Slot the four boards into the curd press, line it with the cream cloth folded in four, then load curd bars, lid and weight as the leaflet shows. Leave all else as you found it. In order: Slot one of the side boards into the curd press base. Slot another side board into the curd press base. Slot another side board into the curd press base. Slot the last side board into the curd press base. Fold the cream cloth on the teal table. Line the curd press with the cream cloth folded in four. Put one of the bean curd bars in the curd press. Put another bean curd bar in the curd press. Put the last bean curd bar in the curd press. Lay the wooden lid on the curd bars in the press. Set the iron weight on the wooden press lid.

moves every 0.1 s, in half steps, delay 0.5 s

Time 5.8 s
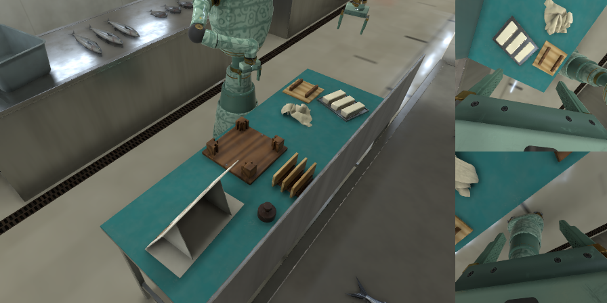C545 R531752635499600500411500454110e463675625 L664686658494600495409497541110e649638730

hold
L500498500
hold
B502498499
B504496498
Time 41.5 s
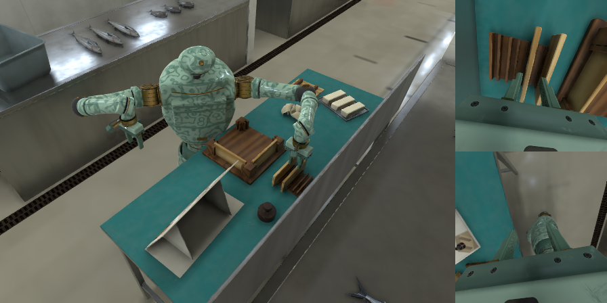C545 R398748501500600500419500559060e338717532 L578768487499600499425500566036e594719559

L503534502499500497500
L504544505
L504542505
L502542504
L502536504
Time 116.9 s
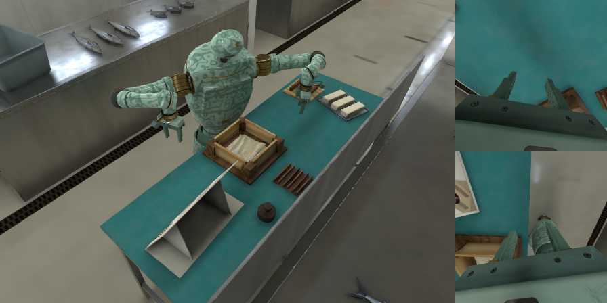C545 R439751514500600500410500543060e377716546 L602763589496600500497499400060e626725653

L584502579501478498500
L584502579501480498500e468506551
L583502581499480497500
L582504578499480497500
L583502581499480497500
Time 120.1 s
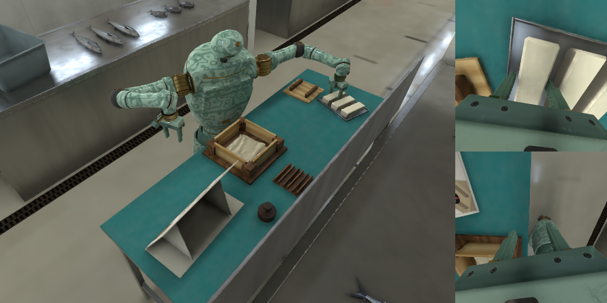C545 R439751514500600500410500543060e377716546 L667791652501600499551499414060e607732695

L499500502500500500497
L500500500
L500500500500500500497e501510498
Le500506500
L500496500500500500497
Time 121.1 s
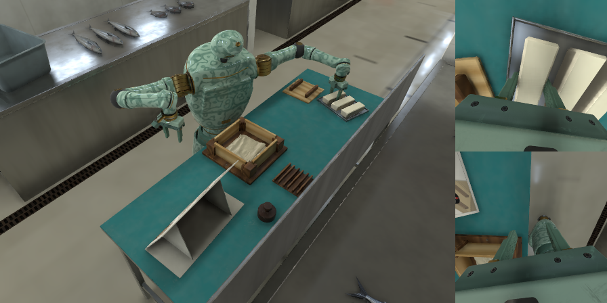C545 R439751514500600500410500543060e377716546 L667791652501600499551499414049e608733695

L470412477500502500500
L448432460500512500500
L429454444500522500497
L419476435502524501500
L413488433501524503500e507510493
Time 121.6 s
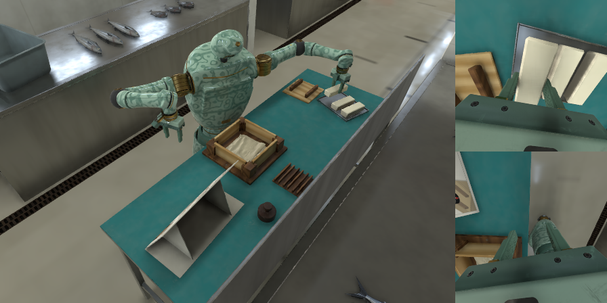C545 R439751514499600500410500543060e377716546 L667775652501600499550499414048e608728694

L413494433499522502500
L413496433499522502500
L413496433500522500497
L412496430500522500500
L414496431499522502500
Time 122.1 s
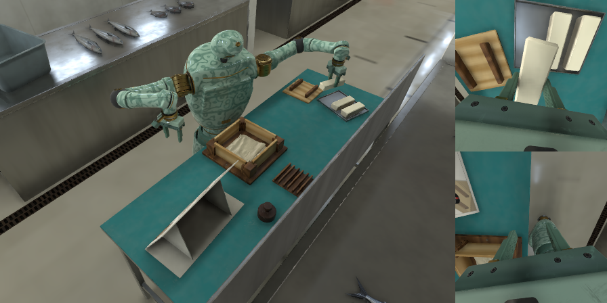C545 R439751514499600500410500543060e377716546 L652759640501600500539499408047e608724694

L414494431501522503500
L414494431501522503500
L414496431500522500500
L412498430500522500500
L414498431499522502500
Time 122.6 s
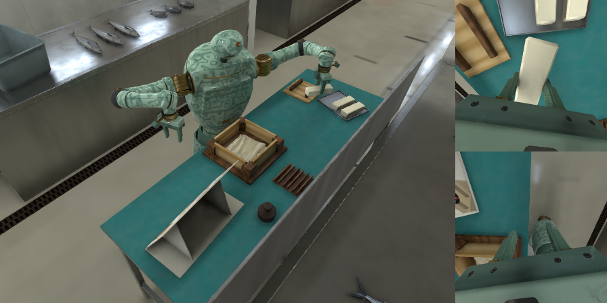C545 R439751514499600500410499543060e377716546 L631758623502600500521499402047e612726689

L414498431499522502500e527492393
L414498431499522502500e518490384
L414498431500522500500e510488376
L412498430500522500500e502494373
L412498430499522502500
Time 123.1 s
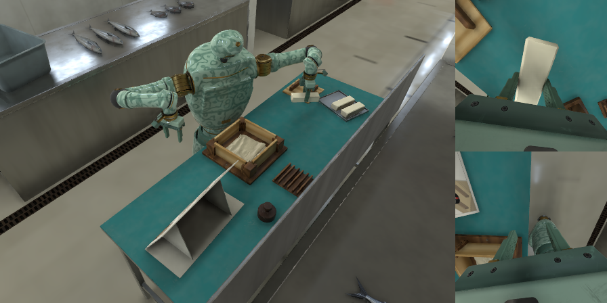C545 R439751514499600500410499543060e377716546 L608758604501600500501500400047e623726669

R499498502 L414500431499522502500
L414502431499522502500
L413502429498522499500
L413502429498522499500
L414500431499522502500
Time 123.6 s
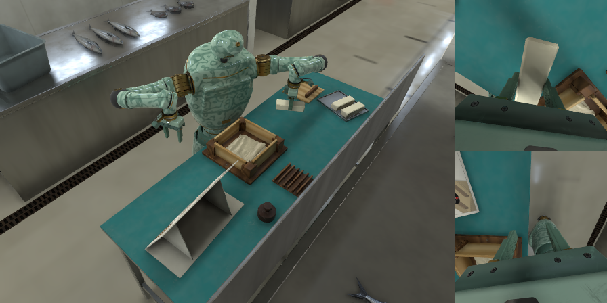C545 R439751514499600500410499543060e377716546 L582758584501600500478501402047e627724637

L414500431499522502500
L412502430499520502500
L412502430497520501500
L413502429497522501500
L416506431500522500500
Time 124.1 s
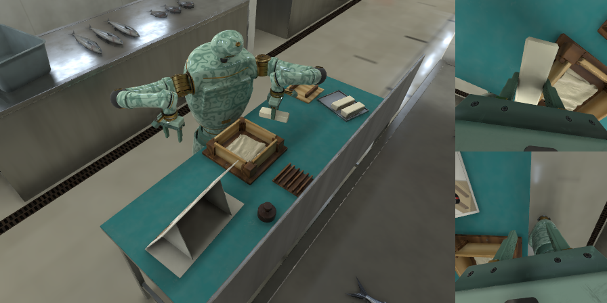C545 R439751514499600500410499543060e377716546 L559759565501600500459501409047e616723604

L422512437500522500500
L448528460497514501500
L476540481
L495528494
hold
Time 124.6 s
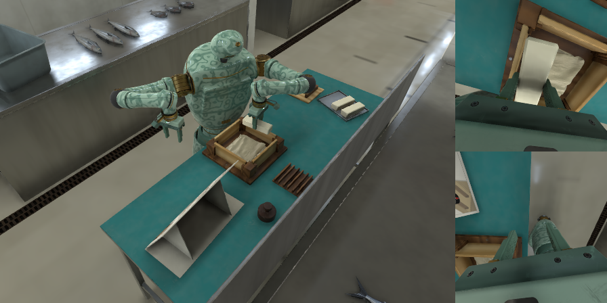C545 R439751514499600500410499543060e377716546 L536760546501600500442500419047e597721582

hold
hold
L499520497
L496542495503498499500
L496548495
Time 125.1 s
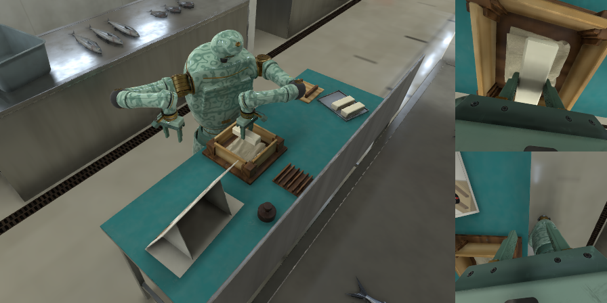C545 R439751514499600500410499543060e377716546 L524767537501600500433500425047e585723574

L498544496
L498540499e498536499
L500536500500500500500e499532502
L499534502
L499530502
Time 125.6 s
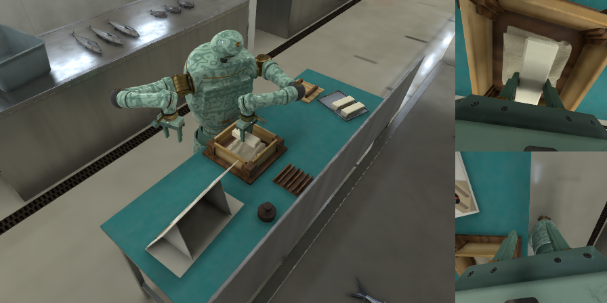C545 R439751514500600500410500543060e377716546 L524772536501600501434501425047e585726574

L501518503
hold
L499500502500500500500
hold
L500498500500500500507
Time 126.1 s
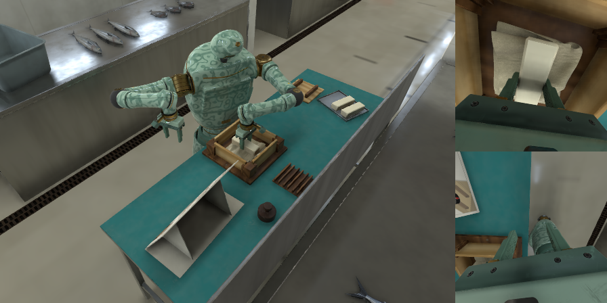C545 R439751514500600500410500543060e377716546 L524783536501600501434501425047e584734574

L502500501
hold
L499482502
L500454500
L500426500
L499410502501500498506
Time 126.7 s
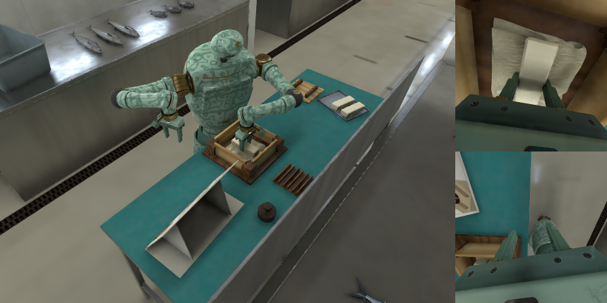C545 R439751514500600500410500543060e377716546 L523786536500600501434501425054e584736574

L509406508501498498500
L524412519500494500500
L550440534500488500500
L576474552500482500500
L589496561500480500500
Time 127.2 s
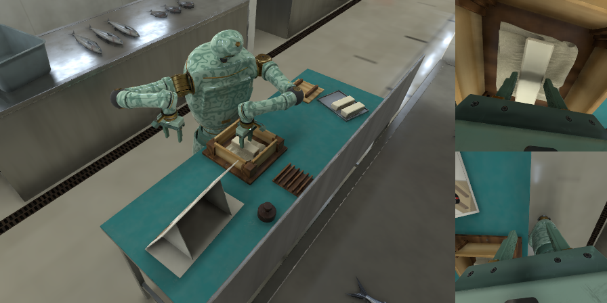C545 R439751514500600500410500543060e377716546 L524777536500600501434501425054e585730574

L593504563503478499500e583520566
L593504563503478499500
L594504561501478498500
L594504561500478500500
L593506563500478500500
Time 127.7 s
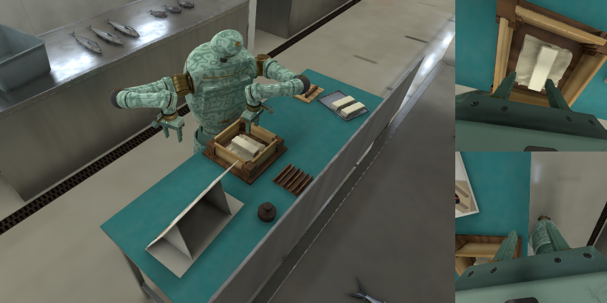C545 R439751514500600500410500543060e377716546 L534759542501600501441501419060e594719580

L593506563501478498500
L593504563501478498500
L593504563501478498500
L593504563501478498500
L594504561500478500500
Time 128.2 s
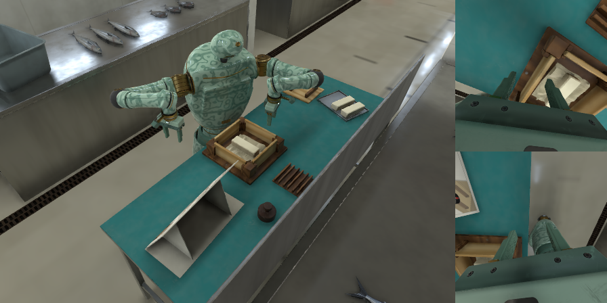C545 R439751514500600500410500543060e377716546 L559760559500600501459501409060e615723601

L594504561500476500500
L594504561501478498500
L594504561501478498500
L594504561500478500500
L594504561500478500500
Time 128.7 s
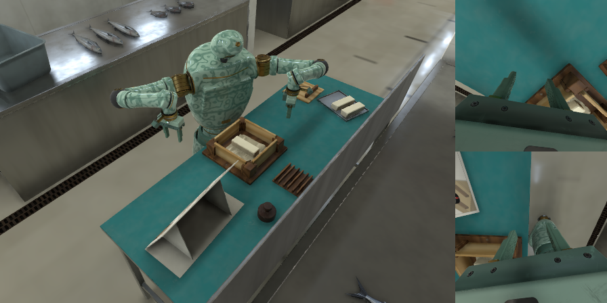C545 R439751514500600500410500543060e377716546 L584761575500600500478500402060e626724631

L594506561501478498500
L595506563501478498500
L596504561499478497500
L595504560499476497500
L596504561501476498500
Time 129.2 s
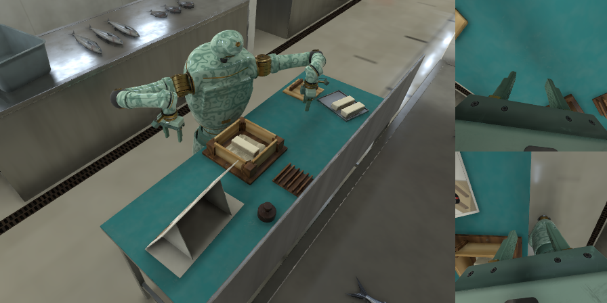C545 R439751514500600500410500543060e377716546 L609762592500600500499500400060e625726660

L595504563501478498500
L595504563499478497500
L595504563499478497500e495502511
L596504561501478498500e500506500
L596506561501478498500
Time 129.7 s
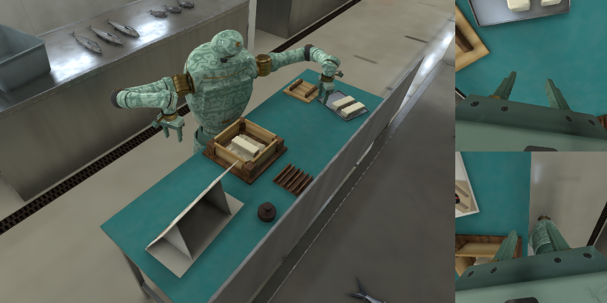C545 R439751514500600500410500543060e377716546 L632762606500600499517499401060e619727677

L587518557501480498500
L573534550501482498500
L550550534501488498500
L524558514
L507546505
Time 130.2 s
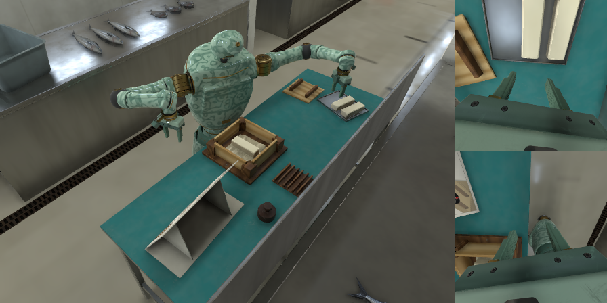C545 R439751514500600500410500543060e377717546 L660763624500600499539499408060e617727681

hold
L499502502
hold
hold
L501512503
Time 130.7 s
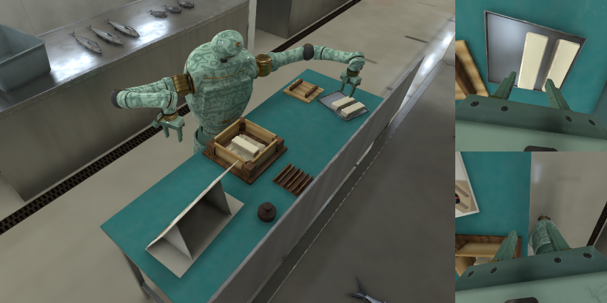C545 R439751514500600500410500543060e377717546 L675772634499600499551499414060e618728679

L502528504
L504542505
L504546505
L502546504
L502544504
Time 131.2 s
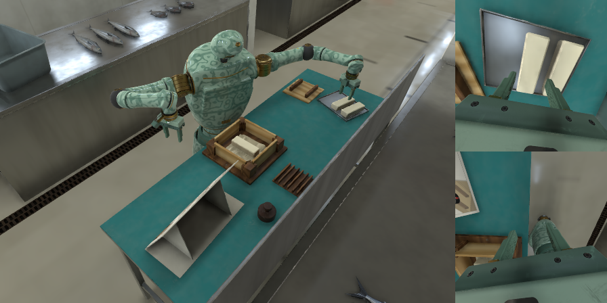C545 R439751514500600500410500543060e377717546 L676776635500600499551499414060e618728679

L502532504
L501512503499500497500
hold
hold
L500498500500500500497
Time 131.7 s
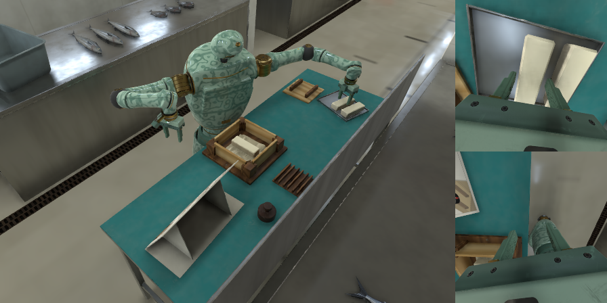C545 R439751514500600500410500543060e377717546 L677787636500600499550499414060e618729679

hold
L500500500500500500497
hold
L499500502500500500497
hold
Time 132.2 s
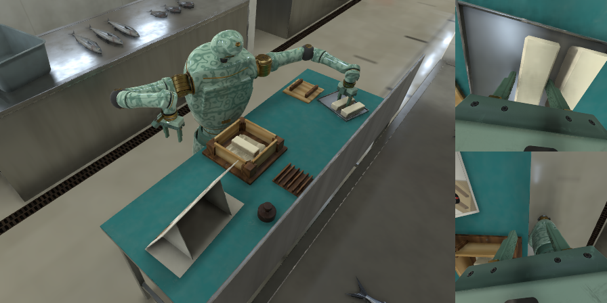C545 R439751514500600500410500543060e377716546 L677791636501600499550499414060e618729680

L499498502500500500497
L500498500
L500498500500500500497
hold
L500498500500500500497
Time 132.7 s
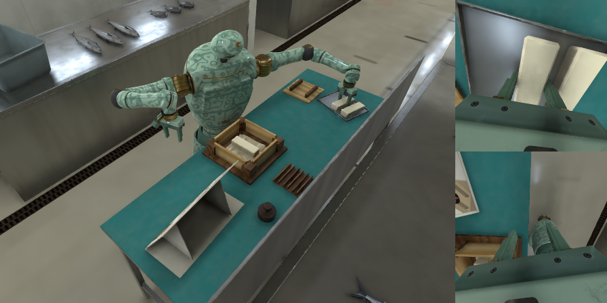C545 R439751514500600500410500543060e377717546 L677791636501600499550499414052e618729680

L500482500500500500497
L500454500500500500497
L500426500500500500497
L499406502
L491402496500500500497e506496495
L477404484e506500492
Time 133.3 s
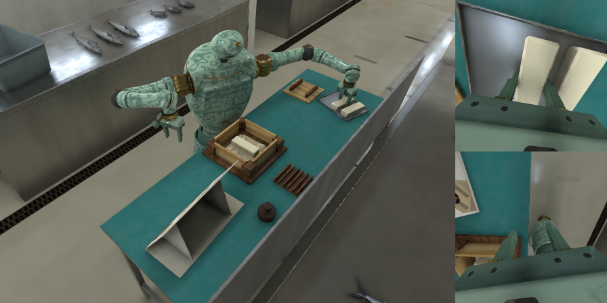C545 R439751514500600500410500543060e377717546 L677791636501600500550499414048e618729680

L454422468499508502500
L431446453499518502500
L416466443502522501500
L408484440502522501500
L406494439500522500497
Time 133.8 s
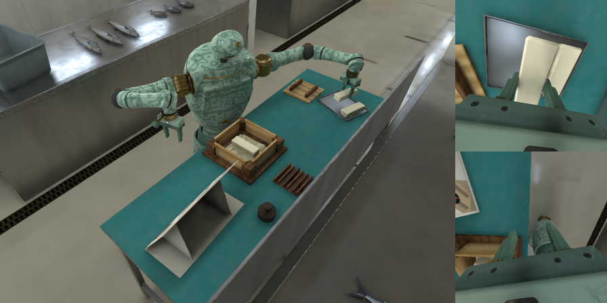C545 R439751514499600500410500543060e377716546 L676772636501600500551499414048e618727679

L405494437500522500500
L405494437499520502500
L405496437501520503500
L407494437501522503500
L407494437499522502500
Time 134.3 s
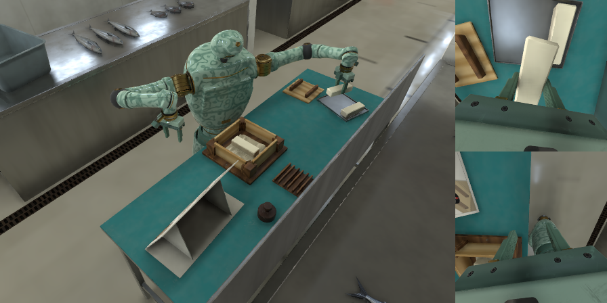C545 R439751514499600500410499543060e377716546 L658759623501600500538500407047e618727680

L405494437500520500500
L406496439500520500500
L405496437499522502500e521494427
L406496439499522502500e516490419
L406496439500520500500
